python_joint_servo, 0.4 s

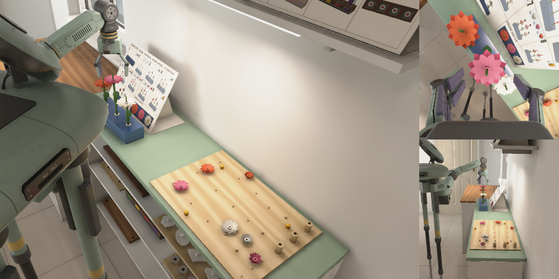R joints -57 112 70 76 72 113 132, 742 137 264, 1 0 -100, 36 -93 1, 93. Torso joints 613. Base. Camera -362 -563 878, 78 19 -59, 29 -95 7
arm.servo_j([-0.988, 1.952, 1.222, 1.329, 1.254, 1.970, 2.297])
arm.gripper.move(0.093)
torso.move(0.613)
base.move(0.000, 0.000, 0.000)

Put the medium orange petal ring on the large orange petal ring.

arm.servo_j([-0.965, 1.955, 1.152, 1.535, 1.172, 1.961, 2.223])
arm.gripper.move(0.070)
